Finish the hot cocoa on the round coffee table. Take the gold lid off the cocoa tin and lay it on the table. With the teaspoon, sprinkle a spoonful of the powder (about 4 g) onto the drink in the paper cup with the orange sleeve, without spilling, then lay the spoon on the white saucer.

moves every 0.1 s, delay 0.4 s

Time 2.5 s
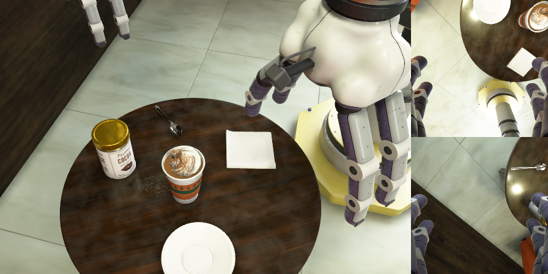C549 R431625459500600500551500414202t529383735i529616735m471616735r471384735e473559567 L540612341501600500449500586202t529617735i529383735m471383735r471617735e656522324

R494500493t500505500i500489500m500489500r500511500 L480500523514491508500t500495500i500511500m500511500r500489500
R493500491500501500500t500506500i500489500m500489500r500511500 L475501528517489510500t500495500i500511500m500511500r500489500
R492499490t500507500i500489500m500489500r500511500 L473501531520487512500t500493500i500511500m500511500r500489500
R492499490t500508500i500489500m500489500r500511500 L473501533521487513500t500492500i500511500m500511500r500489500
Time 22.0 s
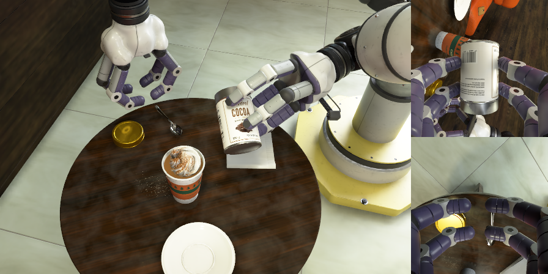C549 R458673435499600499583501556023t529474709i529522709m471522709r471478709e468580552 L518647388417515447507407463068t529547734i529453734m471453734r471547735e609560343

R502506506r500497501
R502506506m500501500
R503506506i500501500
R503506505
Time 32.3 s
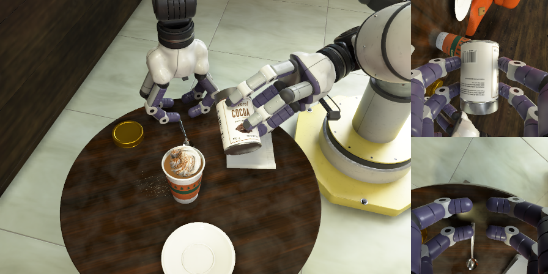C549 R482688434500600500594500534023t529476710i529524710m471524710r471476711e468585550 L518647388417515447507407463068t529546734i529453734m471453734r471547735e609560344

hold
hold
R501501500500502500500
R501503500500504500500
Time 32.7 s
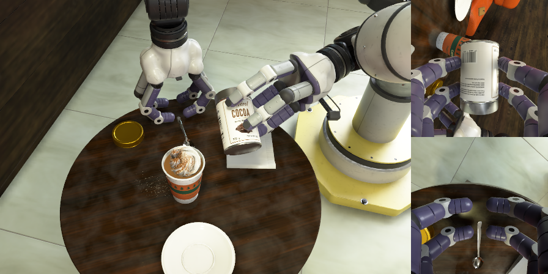C549 R479687433500600500594500534023t529476710i529524710m471524710r471476711e468585549 L518647388417515447507407463068t529546734i529453734m471453734r471547735e609560344

R502506500500504500500
R501508500500503500500
R501508500500502500500
R500507500
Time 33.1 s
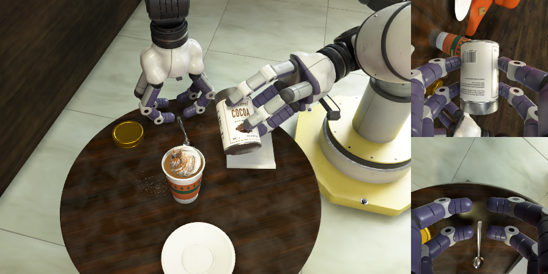C549 R479687433500600500595500533023t529476710i529524710m471524710r471476711e468585549 L518647388417515447507407463068t529546734i529453734m471453734r471547735e609560344

R500507501
R500507501m500500501
Rr500499501
hold
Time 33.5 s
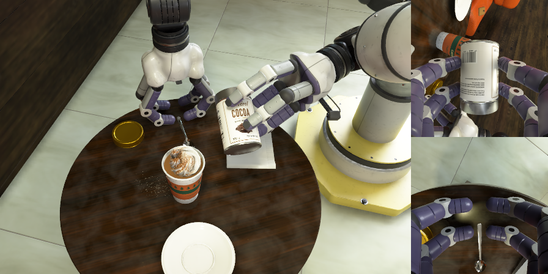C549 R479689433500600500596500528022t529476710i529524710m471524710r471476710e468586549 L518647388417515447507407463068t529546734i529453734m471453734r471547735e609560344

Rt500500501i500501501
hold
Rt500504501i500496501m500496501r500504501
hold
Rt500504501m500496501
R500507501t500503501i500496501m500496501r500505501
Rt500503501i500496501m500496501
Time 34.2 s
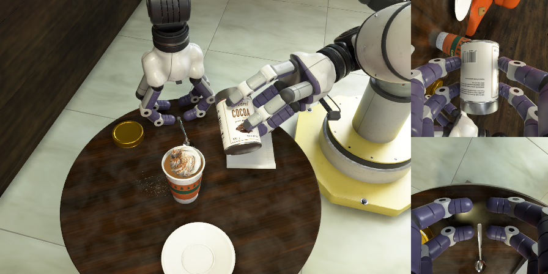C549 R479690433500600500596500528022t529476710i529524710m471524710r471476710e468587549 L518647388417515447507407463068t529546734i529453734m471453734r471547735e609560344

Ri500496500m500495500r500505500
Rt500503500i500495500m500495500r500505500
Rt500503500m500495500r500505500
Rt500503501i500496501m500496501r500504501
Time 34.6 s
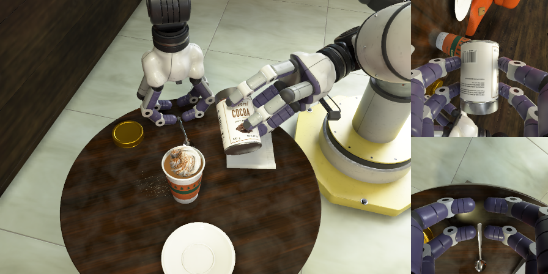C549 R479689433500600500596500528012t529481710i529519710m471520710r471481710e468587549 L518647388417515447507407463068t529546734i529453734m471453734r471547735e609560344

Rt500503501i500496501m500501501r500499501
Rt500503501i500496501
Rt500504501i500496501
hold
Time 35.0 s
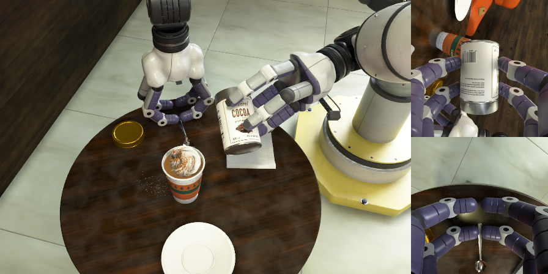C549 R479690433500600500596500528004t529485710i529514710m471514710r471486710e468587548 L518647388417515447507407463068t529546734i529453734m471453734r471547735e609560344

Rt500499500i500500501m500500501r500500501
Rt500504497i500492496m500492496r500508496
Rt500509494i500485491m500485492r500515492
Rt500513493i500480488m500480489r500520489
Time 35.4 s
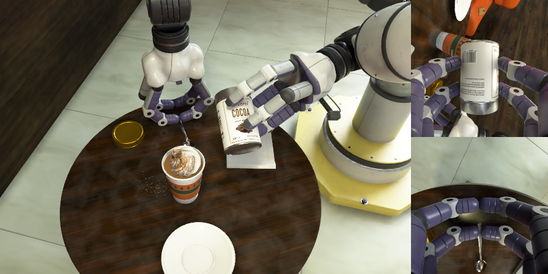C549 R479690433500600500596500528000t529488710i529511710m471514710r471487710e468587548 L518647388417515447507407463068t529546734i529453734m471453734r471547735e609560344

Rt500512493
hold
hold
R500505501
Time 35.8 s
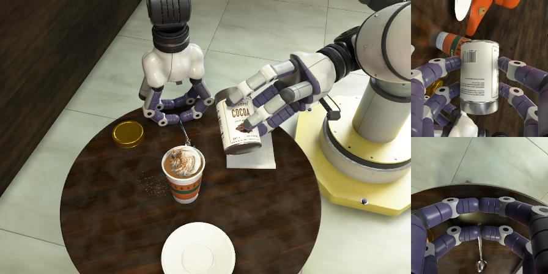C549 R480690433500600500596500528000t529489709i529509709m471514709r471487709e468587548 L518647388417515447507407463068t529546734i529453734m471453734r471547735e609560344

R500503501
R500500501
R500497501
R500495501m500480488e500494500
R500493500e500493500
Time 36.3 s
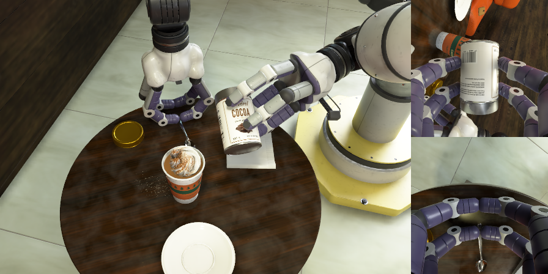C549 R480690433500600499596500528000t529490709i529509709m471514710r471487709e468587549 L518647388417515447507407463068t529546734i529453734m471453734r471547735e609560344

R500490500t500510494i500484491m500483489r500515491e500494501
R500488500t500507496i500487493m500486491r500512493e501493499
R499488500t500505498i500490496m500489494r500509496
R499489499t500503499i500494498m500493496r500505498
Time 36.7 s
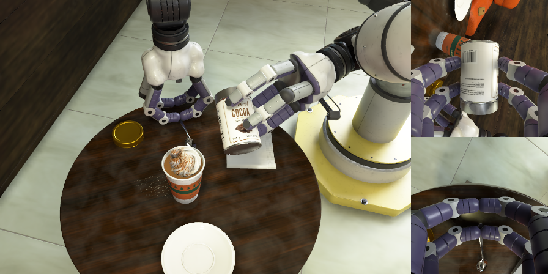C549 R480688433500600500596500528000t529490709i529509709m471513710r471490709e468586549 L518647388417515447507407463068t529546734i529453734m471453734r471547735e609560344

R500496500t500499500i500499500m500498499r500501500
Ri500499499
Ri500500499
Rr500501500
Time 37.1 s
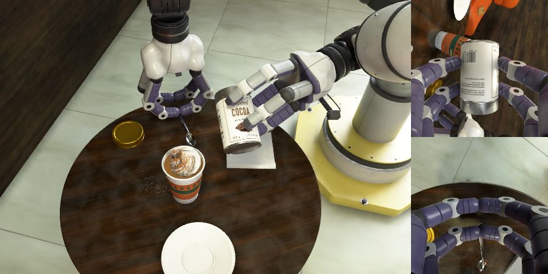C549 R479683433500600500596500528000t529489710i529509710m471513711r471490709e468583549 L518647388417515447507407463068t529546734i529453734m471453734r471547735e609559344

Ri500499499
R502497502 Lt500490498r500482495
R504493504501501499500
R508485507503501498500
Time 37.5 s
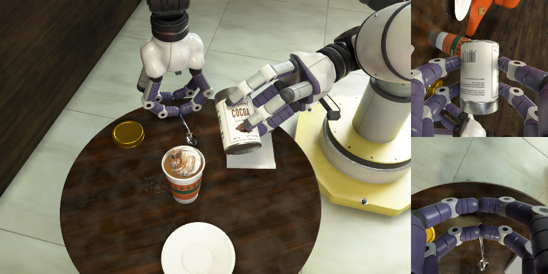C549 R479682433500600500596500528000t529487710i529510710m471513711r471489710e468583549 L518647388417515447507407463068t529546734i529453734m471453734r471547735e609560344

R513478510505502497500
R518471514506502496500
R521467517507502495500e502482498
R522465517507502494500i500498499
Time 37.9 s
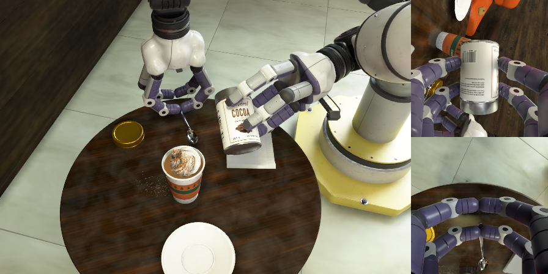C549 R481680434501600501596499527000t529487710i529510710m471513711r471489710e468582550 L518647388417515447507407463068t529546734i529453735m471453734r471547734e609560344

R523463517508503494500
R521463515508502494500
R520463511508502494500e503482489
R519462506508502494500e504481486
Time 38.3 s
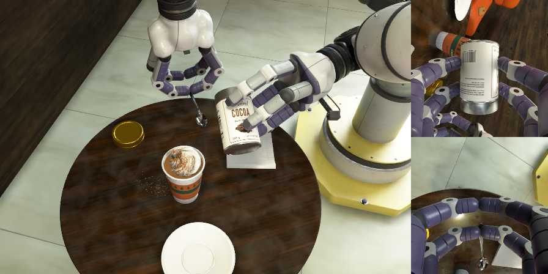C549 R489668441506599508597492524000t529487710i529510710m471513711r471489710e468577550 L518647388417515447507407463068t529546734i529453735m471453734r471547734e609560344

R517461502508502495500t500502499i500497499e504483482
R514466498507501496500e504485481
R512473495506501496500
R509481493504501497500
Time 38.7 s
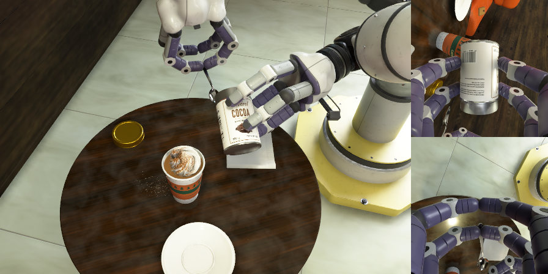C549 R498652447513598517597484519000t529487710i529510710m471513711r471489710e469570550 L518647388417515447507407463068t529546734i529453735m471453734r471547734e609560344

R506492492i500498499
R503498494
hold
Rt500501499i500499499
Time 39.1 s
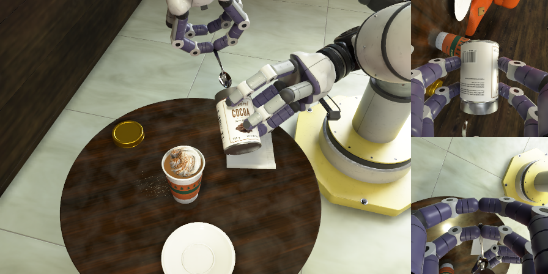C549 R504638446518595523596478515000t529488710i529510710m471513711r471489710e471563544 L518647388417515447507407463068t529546734i529453735m471453734r471547734e609560344

hold
hold
R500500499501500500500t500501500
R501501492502500500500
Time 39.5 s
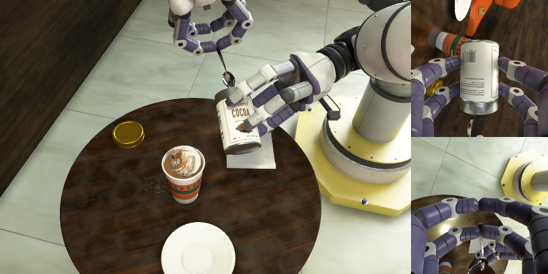C549 R505637445519595525596477515000t529488710i529510710m471513711r471489710e472562540 L518647388417515447507407463068t529546734i529453735m471453734r471547734e609560344

R501503484504500501500
R502506476506499501500e507496460
R504508470506499502500e512486455
R505509468505499502500e515482455
R505509469504500503500e514489460 L500500500500501500500
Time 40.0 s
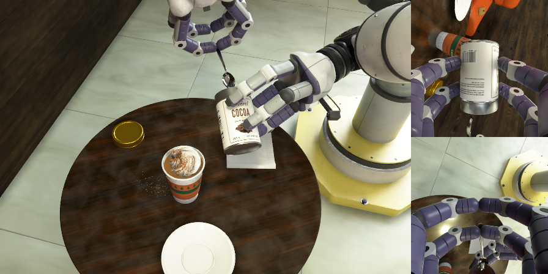C549 R505637443519595526596476514000t529487710i529510710m471513711r471489710e472562538 L518647388417515447507407463068t529546734i529453735m471453734r471547734e609560344

R506510469502500502500e512498463
R507511469501500502500i500498499 L500500500
R506510472501500502500
R505509476
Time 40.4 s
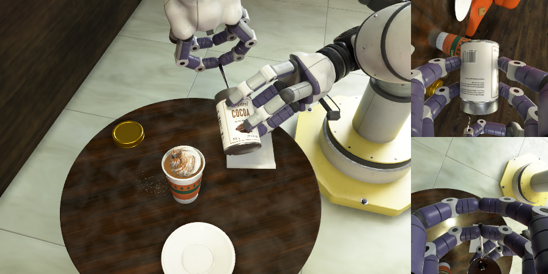C549 R506640432518592535596476513000t529488710i529510710m471513711r471489710e476558520 L518647388417515447507407463068t529546734i529453735m471453734r471547734e609560344

R503507482
R502505488t500502499i500497499
R501501493495499500500e498498506
R501498495491499499500e493497517
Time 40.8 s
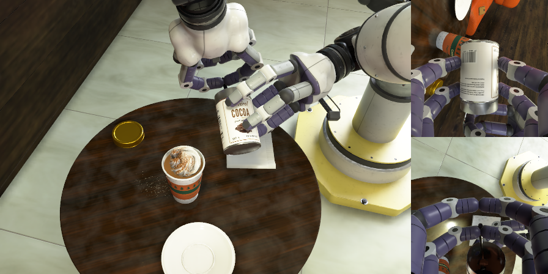C549 R509644420517591539597477512000t529488710i529510710m471513711r471489710e482560504 L518647388416515447507407463068t529546734i529453735m471453734r471547734e609560343

R500495496489500498500i500498499e491496523
R500497497491501498500t500501499e492499519
R500500500499501499500
R500501502506500501500
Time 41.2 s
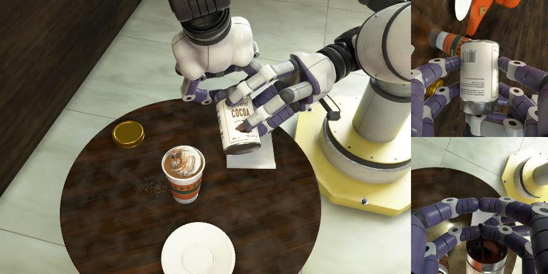C549 R510646414517591538597477513000t529488710i529510710m471513711r471489710e483561499 L518647388416515447506407463068t529546734i529453735m471453734r471547734e609560343

hold
hold
R500498499496500499500 L500499501
R501495497491500498500
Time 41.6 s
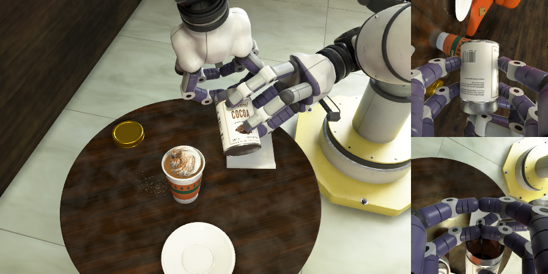C549 R510645413518594529596477514000t529488710i529510710m471513711r471489710e481560505 L518647388416515447506407463068t530546734i529453735m471453734r471547734e609560343

R499497501491500498500
R498500506494500498500
R497503513496500498500i500499499 Li500516496r500483496
R497504519496500498500e490503528
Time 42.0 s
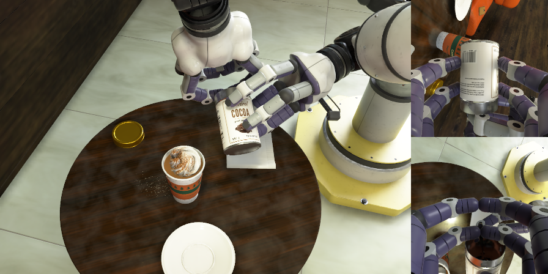C549 R510645413518593531596477514000t529488710i529510710m471513711r471489710e482560504 L518647388417515447506407463068t530546734i529453735m471453734r471547734e609560343

R496504523496500498500e490501534
R495503526496500498500
R494504527496501498500t500501500
R493500528495501498500 Lt500488498i500518496m500517497
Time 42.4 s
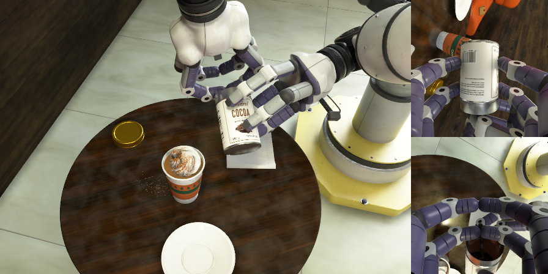C549 R509645415519596522596477517000t529488710i529510710m471513711r471489710e478562513 L518647388416515447506407463068t530546734i529453735m471453734r471547734e609560343

R495498527495500498500
R495501524497500498500e495504533
R497502514499500498500e498501518
Re500499504
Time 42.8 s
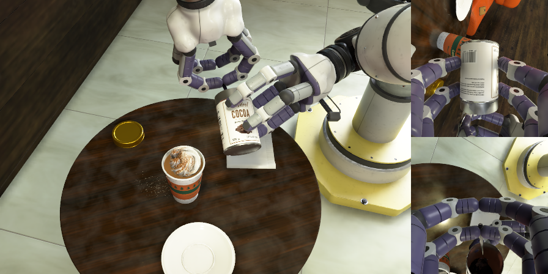C549 R507647425521596516596476518000t529488710i529510710m471513711r471489710e473563528 L518648388416515448506407463068t530546734i529453735m471453734r471547734e609560343

R500501501i500498499
hold
hold
hold
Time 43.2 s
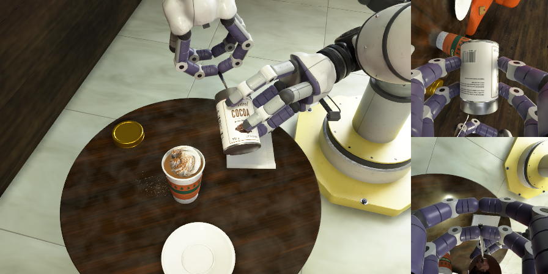C549 R506647434523597509595476519000t529488710i529510710m471513711r471489710e471564543 L518647388416515448507407463068t530546734i529453735m471453734r471547734e609560343

hold
hold
hold
Rt500502499i500497499
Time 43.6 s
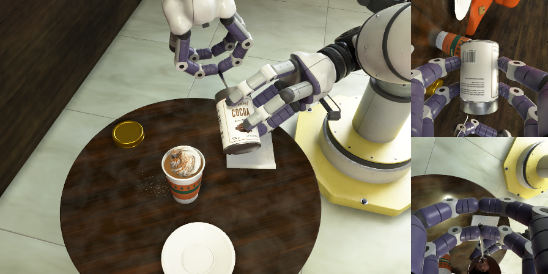C549 R506647434523597510595475519000t529488710i529510710m471513711r471489710e471564542 L518647388416515447507407463068t530546734i529453735m471453734r471547734e609560343

hold
hold
Rt500501499i500498499
hold
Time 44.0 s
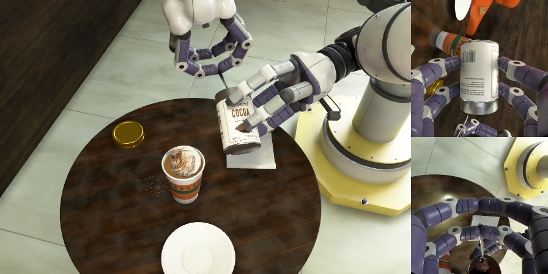C549 R506647434523597511595475519000t529488710i529510710m471513711r471489710e471564542 L518647388416515447506407463068t530546734i529453735m471453734r471547734e609560343

hold
hold
hold
hold
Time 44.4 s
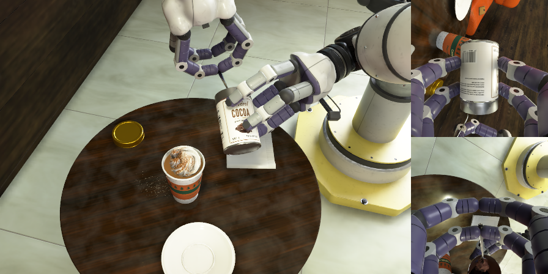C549 R506647434523597511595475519000t529488710i529510710m471513711r471489710e471564542 L518647388416515447506407463068t530546734i529453735m471453734r471547734e609560343

hold
hold
hold
hold
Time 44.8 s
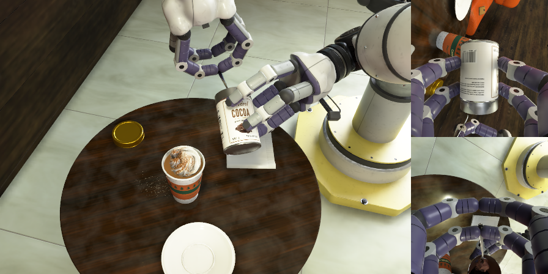C549 R506647434523597511595475519000t529488710i529510710m471513711r471489710e471564542 L518647388416515447506407463068t530546734i529453735m471453734r471547734e609560343

hold
hold
hold
hold
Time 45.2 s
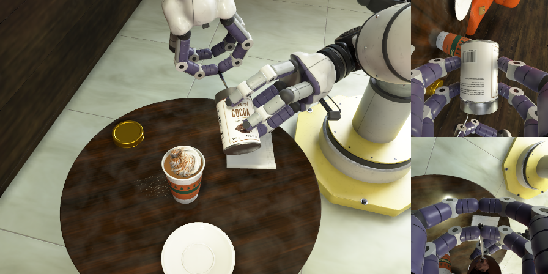C549 R506647434523597511595475519000t529488710i529510710m471513711r471489710e471564542 L518647388416515447506407463068t530546734i529453735m471453734r471547734e609560343

hold
Ri500499499
hold
hold
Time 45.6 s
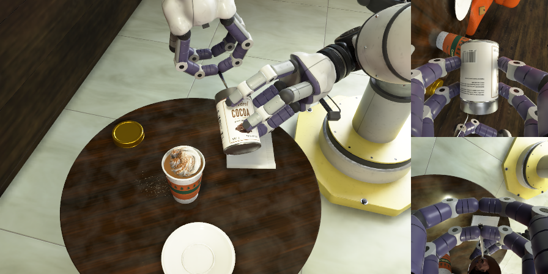C549 R506647434523597511595475519000t529488710i529510710m471513711r471489710e471564542 L518647388416515447506407463068t530546734i529453735m471453734r471547734e609560343

hold
hold
hold
hold
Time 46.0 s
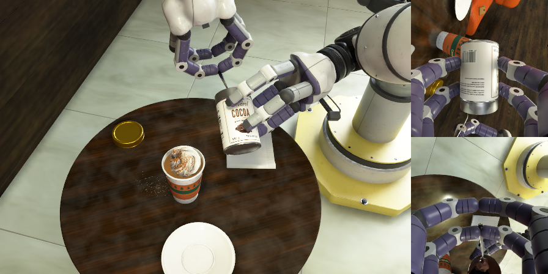C549 R506647434523597511595475519000t529488710i529510710m471513711r471489710e471564542 L518647388416515447506407463068t530546734i529453735m471453734r471547734e609560343

hold
hold
hold
L501500497
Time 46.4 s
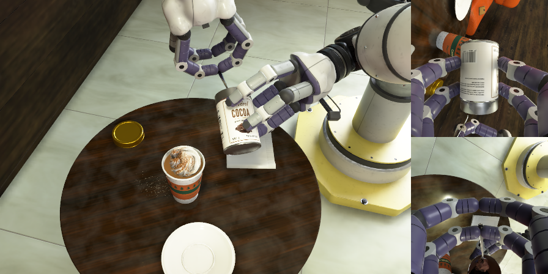C549 R506647434523597511595475519000t529488710i529510710m471513711r471489710e471564542 L518647388416515447506407463068t530546734i529453735m471453734r471547734e609560343

L501500492
L503501485
Ri500498499 L504502480
L505502475e514493485
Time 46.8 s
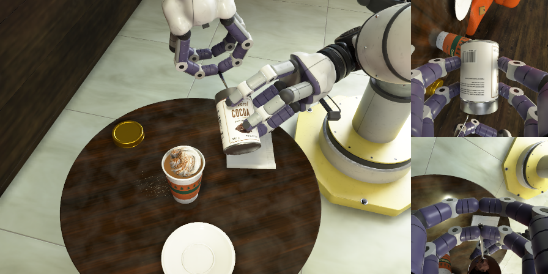C549 R506647434523597511595475519000t529488710i529510710m471513711r471489710e471564542 L518647388416515447506407463068t530546734i529453735m471453734r471547734e609560343

R499500500e500500499 L505502474e515491485
R496498500500499500500e500501497 L505501477
R491499500501498500500e500502496 L504504483
R483494500502496501500 L502500489502499500500
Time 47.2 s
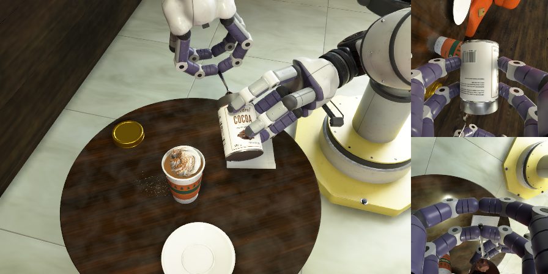C549 R506647434523597511595475519000t529488710i529510710m471513711r471489710e471564542 L519648383416515447506407463068t530546734i529453735m471453734r471547734e612560339

R476490500503494501500 L503499494505499501500
R469491497504493502500 L505502495510499501500
R465491495505492502500 L507504494514499502500
R464490489505490503500e506492470 L508505493517500504500
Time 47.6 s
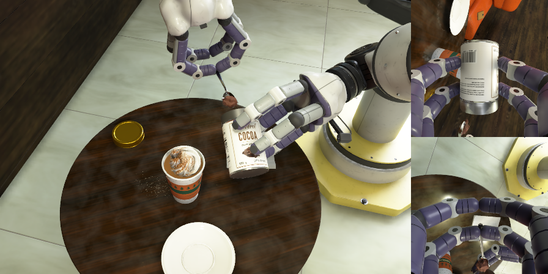C549 R504647434523597511595475520000t529488710i529510710m471513711r471489710e471564542 L521649373416515448506407463068t530546734i529453735m471453734r471547734e618557334

R462491484505489504500e508491463 L509505492519500504500
R462492479506488505500e510493460 L510506491521500504500
R462492477505488505500e514486456 L509504492521501504500
R462492474505488505500e519479454 L509505491520501505500
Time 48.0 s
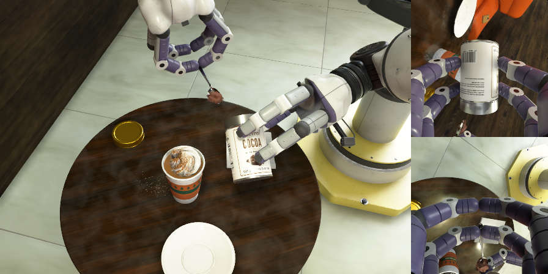C549 R491643433521596518593475528000t529488710i529510710m471513711r471489710e472564536 L523650371417521449509413451068t530546734i529453735m471453734r471547734e624559327

R463494474505488506500e522478453 L510507491520501504500
R466494472504488507500e524480453 L510506492520501504500
R468495470503488508500e523490452 L511504491521500504500
R471497466503488508500i500497499e524499451 L510506491521500505500
